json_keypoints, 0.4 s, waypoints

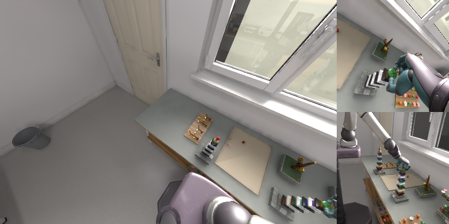R 410 -399 260, 2 -3 -100, 97 -24 3, 15, tips 17 26 107, 18 67 108, 6 45 63, -10 42 56, -22 41 51. Base. Camera 0 196 933, 48 37 -80, 61 -79 0
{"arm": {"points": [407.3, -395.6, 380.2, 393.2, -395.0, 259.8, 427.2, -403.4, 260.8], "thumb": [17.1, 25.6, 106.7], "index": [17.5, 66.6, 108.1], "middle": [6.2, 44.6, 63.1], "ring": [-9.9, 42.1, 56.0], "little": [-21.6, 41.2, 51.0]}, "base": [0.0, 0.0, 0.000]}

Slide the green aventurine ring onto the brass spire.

{"arm": {"points": [407.2, -395.0, 379.4, 394.8, -394.7, 259.0, 425.5, -402.3, 259.9], "thumb": [16.9, 26.7, 107.1], "index": [17.5, 64.6, 107.6], "middle": [6.2, 44.7, 63.0], "ring": [-10.2, 41.9, 56.2], "little": [-20.9, 40.4, 51.6]}, "base": [0.0, 0.1, 0.000]}
